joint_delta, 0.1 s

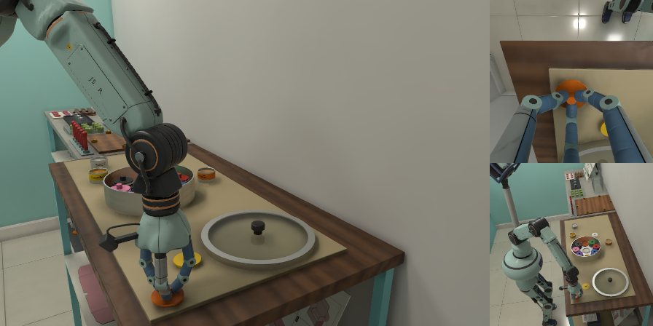R joints 49 47 91 5 38 -113, 363 -421 33, 1 -1 -100, 50 87 0, 10, tips 0 -13 146, 12 7 146, -11 7 146. Torso joints 318. Base. Camera 168 -977 444, 51 81 -30, 85 -53 1

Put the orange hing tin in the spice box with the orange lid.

R499488503499509502490t500513493i485491491m517490489 B500500500
